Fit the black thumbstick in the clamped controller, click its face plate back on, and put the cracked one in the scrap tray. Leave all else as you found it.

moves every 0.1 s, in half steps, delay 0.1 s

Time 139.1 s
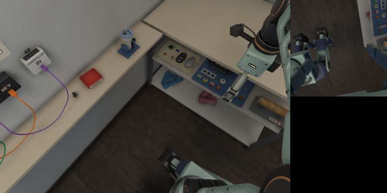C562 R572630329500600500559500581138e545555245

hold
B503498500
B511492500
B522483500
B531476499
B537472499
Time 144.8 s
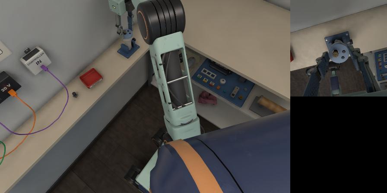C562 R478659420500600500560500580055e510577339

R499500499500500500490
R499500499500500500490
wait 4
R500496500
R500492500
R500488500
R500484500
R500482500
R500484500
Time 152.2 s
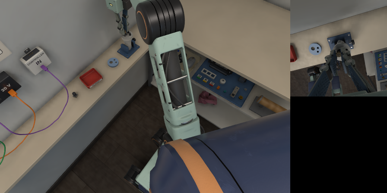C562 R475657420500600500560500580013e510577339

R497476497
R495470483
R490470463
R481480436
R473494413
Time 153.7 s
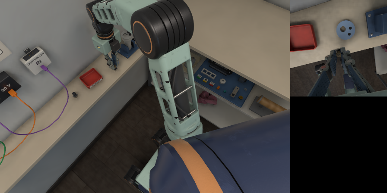C562 R464677383501600499560500580013e510565320

R501524499
R501520499
hold
hold
hold
R500502500500500500518
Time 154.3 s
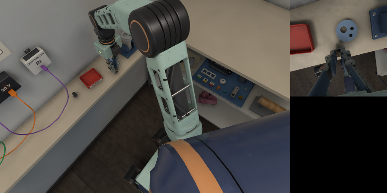C562 R464682383500600500560500580013e508566322

hold
hold
hold
hold
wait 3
R500482500
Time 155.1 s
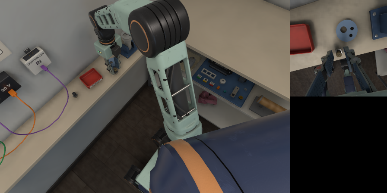C562 R464682383500600500560500580032e508566322

R497466500500496503500
R486468494501486507500
R474480486501476510500
R468490483500470511500
R467496482500468511500
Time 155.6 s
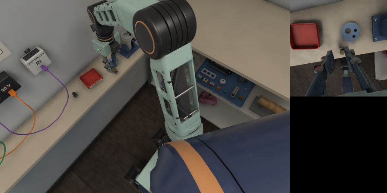C562 R461676382496600500552502586032e511564319

R467498482500468511500
R465498480501468513500
R463498478501468513500
R463498475500468514500
R460498472498468513500
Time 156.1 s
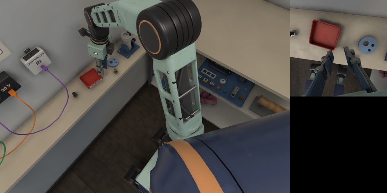C562 R451675376485599498523506597032e513564319

R457498469500468511500
R452498466501468513500
R453496465500468514500
R459496465500468514500
R459498465501468513500
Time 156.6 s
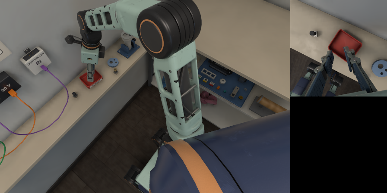C562 R439674367475596491491507599032e513564320

R462498465501468513500
R462498462500468514500
R466498464498468513500
R467498465500468511500
R470498468500472511500
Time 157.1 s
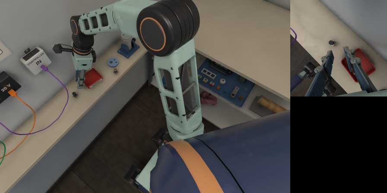C562 R429673357467593483460503592032e513565323

R475498474501478510500
R486500485500488506500
hold
hold
R497510497
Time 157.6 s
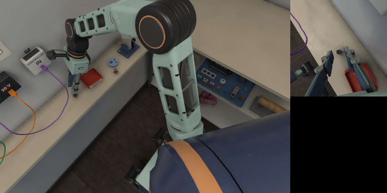C562 R424673352465591477446500584032e512567325

R495522494
R493528493
R493526493
R493524493
R493518496
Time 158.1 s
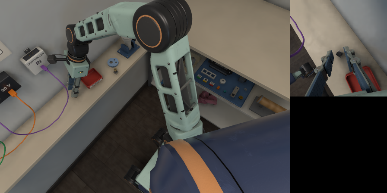C562 R422679350465591477446500584032e510568327

R497510497
hold
hold
R500500500500500500469
hold
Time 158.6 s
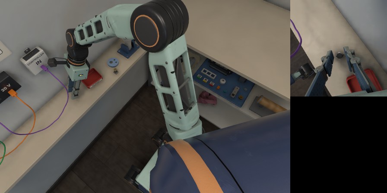C562 R421681350464591477446500584032e509569328

hold
hold
hold
hold
hold
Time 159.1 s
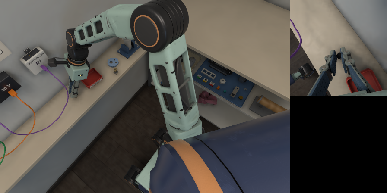C562 R422681349465591477446500584014e509569328

hold
R504482504
R511466512
R526458536500504500500
R538460561500508500500
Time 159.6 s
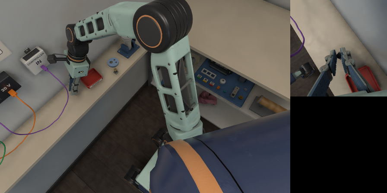C562 R423676352464591478446500584014e511568326

R546462575500508500500
R550464582500510500500
R553464582500512500500
R554464584500512500500
R557466581500510500500
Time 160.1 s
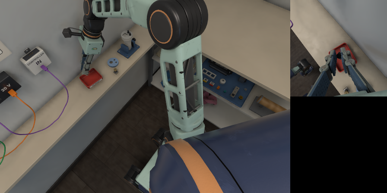C562 R437666373462591481455500589014e518567327

R558468580499512499500
R561466580500512500500
R561466577500512500500
R563468576500512500500
R563470576500512500500
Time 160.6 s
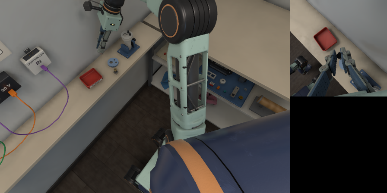C562 R453656395460590485465500594014e523568332

R568472576500512500500
R568476573500512500500
R567478569501512499500
R560482561501510499500
R542494542500508500500
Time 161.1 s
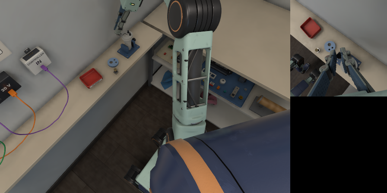C562 R472649415459591490475500597014e528573339

R523508525
R510508510501502499500
R503502503
hold
hold
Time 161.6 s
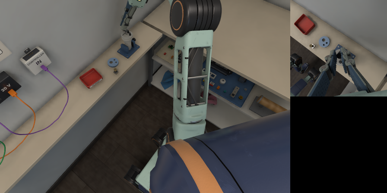C562 R477650420459591491478500598014e530575342

R501506499
R501514499500498500500
R501516499
R500516500
R500514500
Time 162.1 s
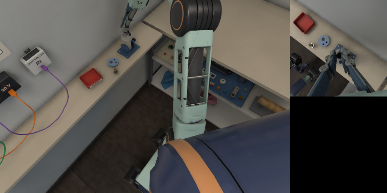C562 R477652420459591491477500597014e530576342

R500512500
R497508500
R496506498
R496506498
R497506500
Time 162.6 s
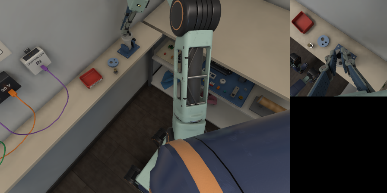C562 R476655419459591491477500597014e530576343

R499508501
R500510500
hold
hold
R500500500
R499498501500498500511
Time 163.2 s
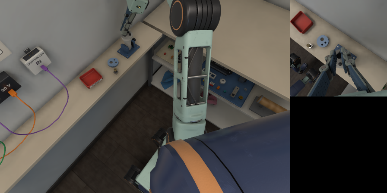C562 R476656419459591491477500597014e530576343

hold
hold
hold
hold
hold
R500484500500502500500
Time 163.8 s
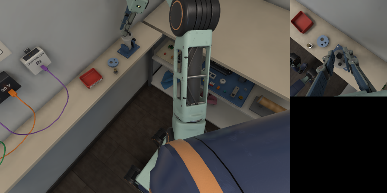C562 R476656420459591490477500597025e530576343

R499472496499506499540
R487474480499514493540
R471484464498524489540
R462492453498528486536
R462498451496528484500
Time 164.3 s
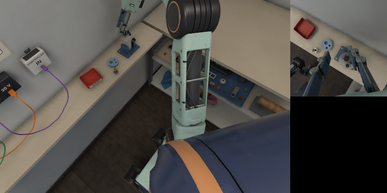C562 R471651414463593494490502600056e527572338

R461500449496528484500
R462504451496530484500
R469512458496530484500
R473522465496530484500
R481532477498528486500
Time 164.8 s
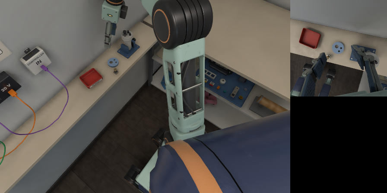C562 R462653401477597500519505598072e519566326

R486544483498528486500
R495556491496530484500
R497564497496530484500
R501568501496528484500
R501564499498528486500
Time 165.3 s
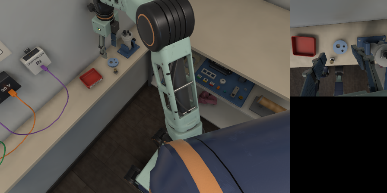C562 R459667398492600501547503588072e511568327

R500552500498524489500e480520519
R500538500499516493500
R501520501499508496500
hold
hold
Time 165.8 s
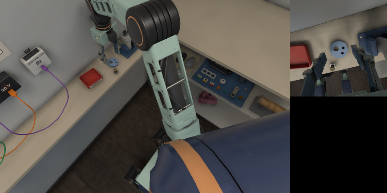C562 R459678398500600499560500580072e506573332

hold
R500510500
R501522499
R501528499
R500526500
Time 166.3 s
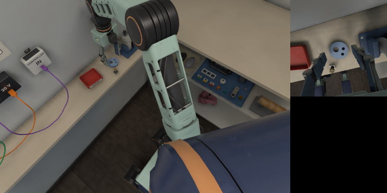C562 R460681398500600499560500580072e505573332

R500522500
R500518500
R500510500
R500504500
hold
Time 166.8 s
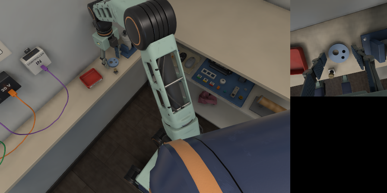C562 R459686398500600500560500580072e504575334

R500500500500500500460
R500500500500500500460
R500500500500500500460
R500500500500500500460
R500500500500500500490
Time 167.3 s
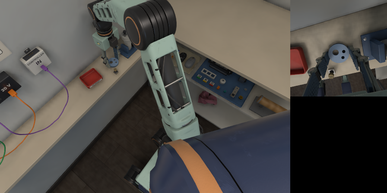C562 R460686398500600500560500580055e504575334

R500500500500500500490
R500500500500500500490
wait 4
R500484500
R500464500
R500440500
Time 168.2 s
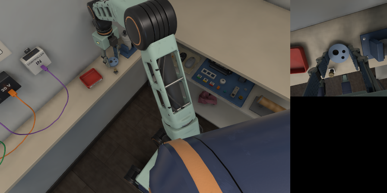C562 R460683398500600500560500580054e505575334

R500420500
R500408500
R501402501
R511408515
R526420531
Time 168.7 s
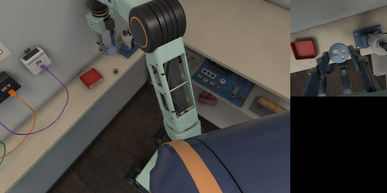C562 R460660398500600500560500580054e508570328

R545452554
R557484570
R560504573
R553506565
R539504548
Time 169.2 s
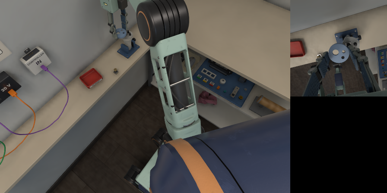C562 R473651414500600499560501580054e511573335

R526502531
R512500516
hold
hold
hold
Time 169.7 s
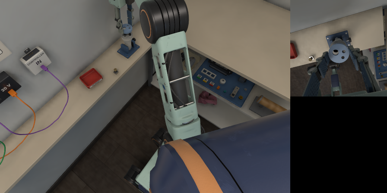C562 R478652420500600500560500580054e512576340

hold
R500508500
R500516500
R500520500
R499520499
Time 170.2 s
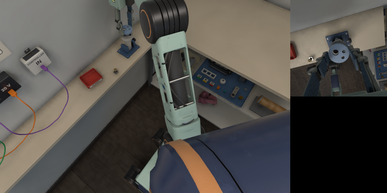C562 R478654420500600500560500580054e512576340

R500520500
R500518500
R500510500
hold
hold
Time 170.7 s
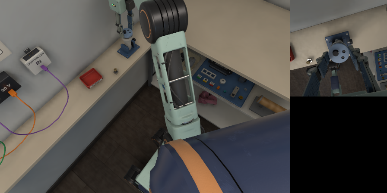C562 R478658420500600500560500580054e512577340

R500500500
R500502500
R500508500
R500514500
R500516500
R500520500
R500528500
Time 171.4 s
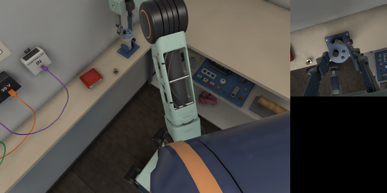C562 R478659420500600500560500580054e512577340

R500532500
R499532501
hold
hold
R499520501
R499508501
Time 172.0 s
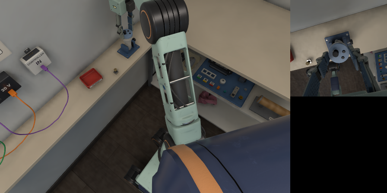C562 R478659420499600500560500580054e512577340

R500500500
R500496500
R500494500
hold
hold
R500496500500500500518
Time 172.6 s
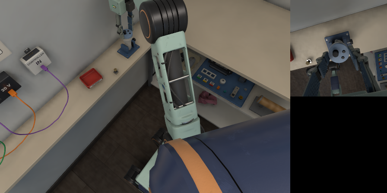C562 R478659420500600500560500580054e512577340

R500500500
hold
hold
hold
hold
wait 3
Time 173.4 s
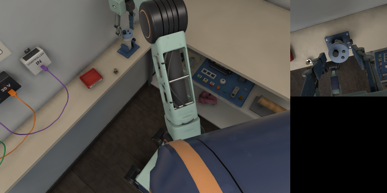C562 R478659420500600500560500580073e512577340

hold
R499482499
R497466494500500500460
R490460471500500500460
R479468443500500500460
R470480418500500500468
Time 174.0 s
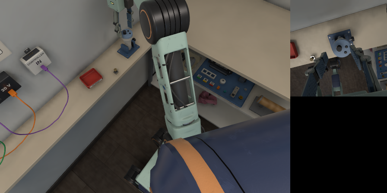C562 R476653416500600500560500580058e512575337

R468494407
R464500400500500500500
R465506401
R470532416
R475560436
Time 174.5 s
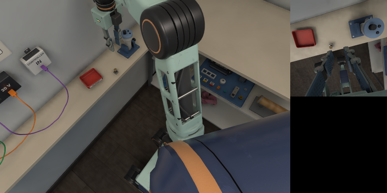C562 R467653390500600501560499580032e514564319

R487578466
R495586486
R500568500
R501546501
R500522500
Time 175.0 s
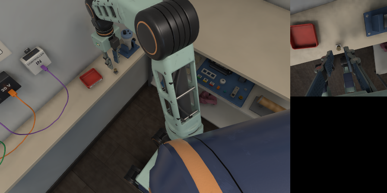C562 R464672383500600500560500580032e512564319

R500506500
hold
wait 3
R500510500
R500522500
R500528500
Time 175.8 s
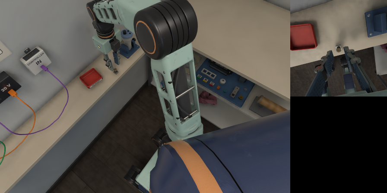C562 R464675383500600500560500580032e511565320

R500526500
R500524500
R500518500
R500510500
hold
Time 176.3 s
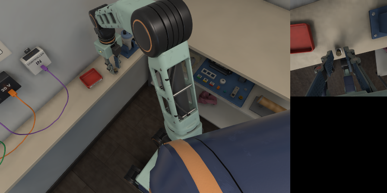C562 R464681383500600500560500580032e509566322

hold
R500500500500500500468
hold
hold
hold
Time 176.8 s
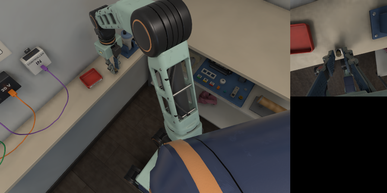C562 R464682383500600500560500580018e509566322

hold
hold
hold
hold
R500482500
R496464498
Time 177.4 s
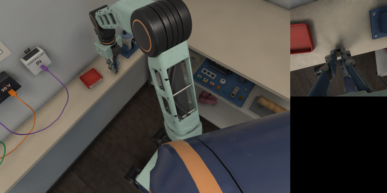C562 R464682383500600500560500580014e509566322

R478454491
R455456484
R430474475
R415496470
R409506467
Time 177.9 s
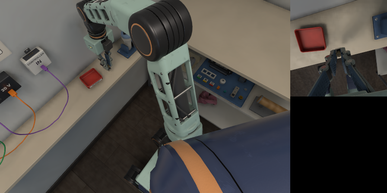C562 R455672380500600500560500580014e508565319

R416506469
R438504478
R459504486
R482502495
R494500497
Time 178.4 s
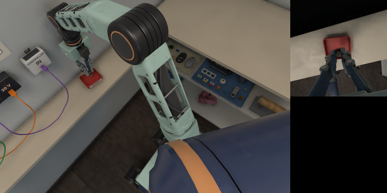C562 R436673373500600500560500580014e498570321

hold
hold
R501514501
R501528501
R500530500
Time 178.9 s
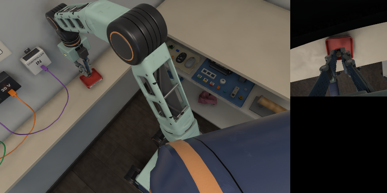C562 R435674372500600500560500580013e498570321

R500522500
R500518500
R500516500
R500512500
hold
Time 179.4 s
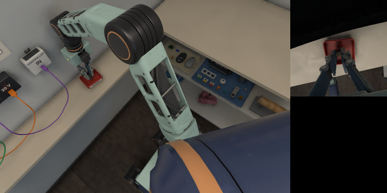C562 R435681372500600500560500580013e496572322

hold
R500502500500500500512
hold
hold
hold
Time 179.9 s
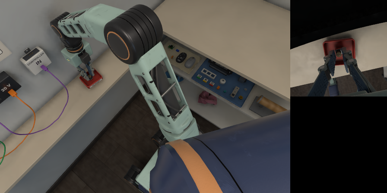C562 R435681372500600500560500580025e496572323

hold
hold
R500486500
R500468500
R503446497
R507432496500500500535
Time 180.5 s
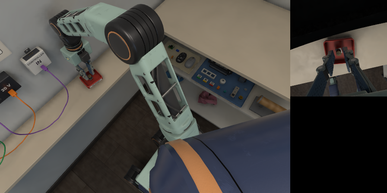C562 R435678372500600500560500580026e497571322

R513426491
R517434486
R516452488
R512470492
R504486496
